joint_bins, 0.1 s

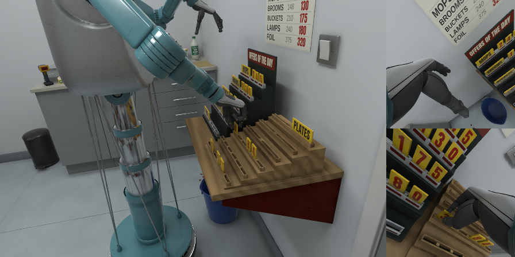R joints 39 42 -87 97 -2 -59 93, 424 -203 86, 9 0 -100, 99 -10 9, 5, tips 15 32 125, 15 61 126, 6 43 74. L joints 48 46 -38 129 43 -101 53, 432 220 398, 0 0 -100, -100 0 0, 96, tips 15 12 123, 21 -106 124, 4 -106 125. Torso joints 542. Base. Camera 164 -1015 479, 11 90 -42, 98 -16 -9

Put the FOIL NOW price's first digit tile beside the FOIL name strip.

128 127 128 126 128 129 128 0 128 132 128 129 122 128 128 128 128 128 128 128 128 128 128 128 255 128 128 128 128 128 128 128 128 128 128 128 128 128
